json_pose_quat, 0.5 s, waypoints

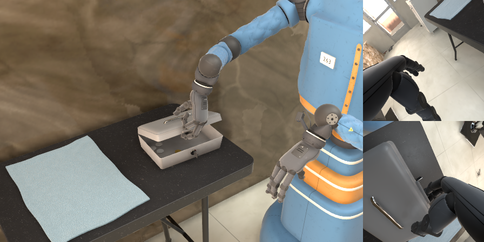R 649 -198 138, 44 -62 -65, 4 74 -67, 60, tips 17 10 124, 27 85 125, 6 87 125, -13 41 66. L 541 171 87, 0 0 -100, -100 0 0, 96, tips 17 13 122, 29 -106 123, 6 -107 125, -18 -107 121. Camera 1315 779 895, -48 -70 -54, -82 57 -1
{"right": {"position": [0.649, -0.198, 0.138], "rotation": [0.216, -0.062, 0.907, -0.355], "gripper": 0.060, "thumb": [0.017, 0.010, 0.124], "index": [0.027, 0.085, 0.125], "middle": [0.006, 0.087, 0.125], "ring": [-0.013, 0.041, 0.066]}, "left": {"position": [0.541, 0.171, 0.087], "rotation": [0.000, 0.707, -0.707, -0.001], "gripper": 0.096, "thumb": [0.017, 0.013, 0.122], "index": [0.029, -0.106, 0.123], "middle": [0.006, -0.107, 0.125], "ring": [-0.018, -0.107, 0.121]}}

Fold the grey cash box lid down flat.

{"right": {"position": [0.649, -0.178, 0.102], "rotation": [0.237, -0.090, 0.875, -0.413], "thumb": [0.017, 0.009, 0.124], "middle": [0.006, 0.085, 0.124], "ring": [-0.013, 0.041, 0.065]}}
